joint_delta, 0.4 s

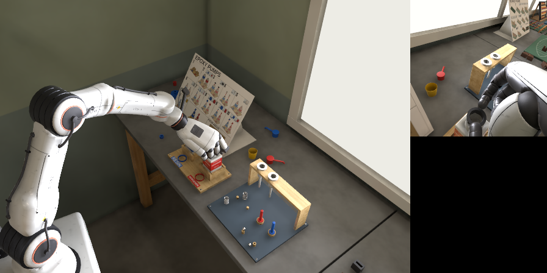R joints -29 27 100 -70 53 120, 708 205 963, 33 19 -93, 50 -86 0, 16, tips 24 39 155, 25 91 157, 9 63 93, -14 60 83, -31 58 75. Torso joints 525. Base. Camera 241 -658 1942, 33 65 -68, 89 -46 -1

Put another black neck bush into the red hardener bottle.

R500510502492494515485t500503499i500497499m500499501r500500501l501500500 B500500500
